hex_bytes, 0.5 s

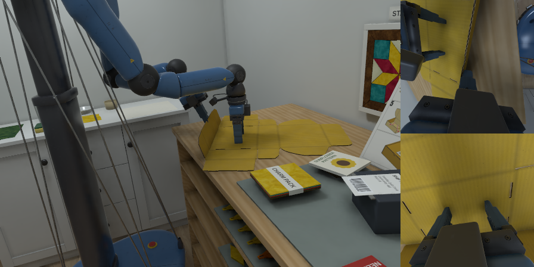R 102 404 1074, 1 100 0, -18 0 -98, 80. L -13 355 1157, 41 91 -8, -89 42 17, 0. Base. Camera 419, -4 33 94, 99 10 0

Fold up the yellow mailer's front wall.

8008008008008008002626175CD97275E7FA809FFF800800800
